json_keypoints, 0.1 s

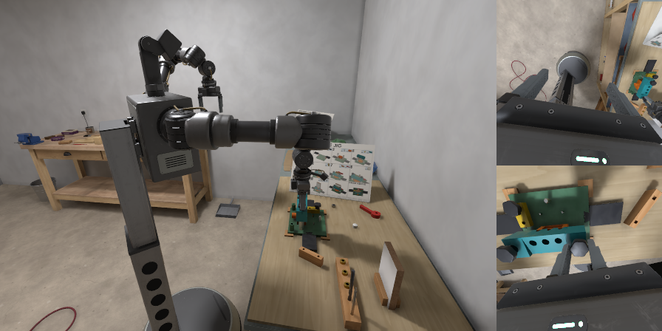R 495 -326 149, 1 -3 -100, -56 -83 2, 32. L 360 259 488, 0 0 -100, 57 -82 0, 110. Base. Camera -112 -998 691, 44 82 -37, 87 -49 -5
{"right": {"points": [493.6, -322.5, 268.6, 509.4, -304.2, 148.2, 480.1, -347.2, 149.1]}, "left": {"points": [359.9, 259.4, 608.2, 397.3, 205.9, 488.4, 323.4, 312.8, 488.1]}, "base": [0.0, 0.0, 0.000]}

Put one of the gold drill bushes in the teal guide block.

{"right": {"points": [491.4, -321.8, 268.4, 501.1, -320.4, 148.4, 483.0, -328.8, 148.5]}, "left": {"points": [358.8, 260.3, 608.4, 396.3, 206.7, 488.6, 322.4, 313.6, 488.2]}, "base": [-0.2, 0.0, 0.000]}
